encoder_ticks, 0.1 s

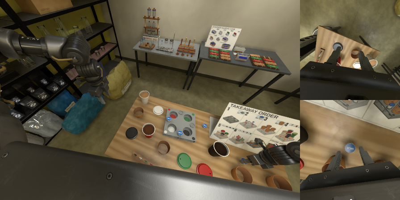R joints 66 79 -117 97 -40 -10 -93, 291 -576 56, -1 0 -100, 29 -96 0, 55. L joints 112 48 -119 121 -72 6 69, 450 330 310, 0 0 -100, 100 -3 0, 55. Torso joints 889. Base. Camera 124 12 777, 60 9 -80, 15 -99 0
2796,2950,716,3155,1594,1936,994,55,3322,2591,695,3422,1228,2118,2830,55,889,0,0,2048

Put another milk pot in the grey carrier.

2794,2949,715,3153,1597,1936,995,55,3322,2591,695,3422,1228,2118,2830,55,889,0,0,2048
